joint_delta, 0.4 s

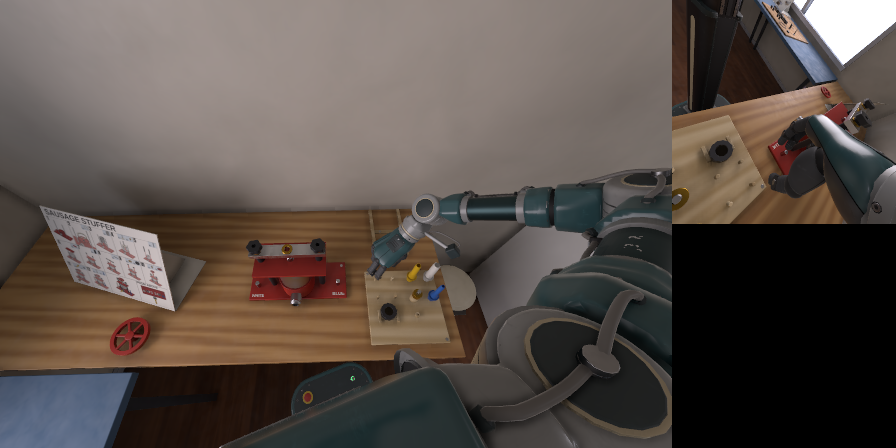R joints 70 75 -111 104 121 -46 -99, 339 -257 188, 1 1 -100, -21 98 1, 45, tips 15 17 124, 24 76 126, 6 76 126, -10 40 66, -21 39 59. Torso joints 898. Base. Camera 120 -30 838, 53 -18 -83, -33 -94 0

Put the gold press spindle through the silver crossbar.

R439505485398499383213501t500500500i500501499m500501500r500500500l501500499 B500500500
